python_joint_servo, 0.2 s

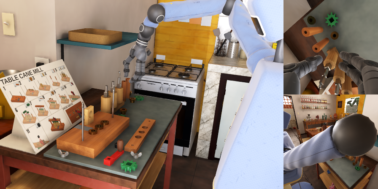R joints 137 41 -125 112 -65 18 -3, 772 -241 170, 27 7 -96, -91 34 -23, 42, tips 0 -33 176, 15 32 178, -15 32 178. Torso joints 510. Base. Camera -28 1018 573, 47 -82 -32, -85 -51 6
arm.servo_j([2.391, 0.722, -2.185, 1.953, -1.139, 0.313, -0.051])
arm.gripper.move(0.042)
arm.move_thumb(0.000, -0.033, 0.176)
arm.move_index(0.015, 0.032, 0.178)
arm.move_middle(-0.015, 0.032, 0.178)
torso.move(0.510)
base.move(0.000, 0.000, 0.000)

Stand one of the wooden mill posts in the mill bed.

arm.servo_j([2.358, 0.723, -2.207, 1.856, -1.137, 0.339, -0.154])
base.move(0.000, 0.000, -0.001)
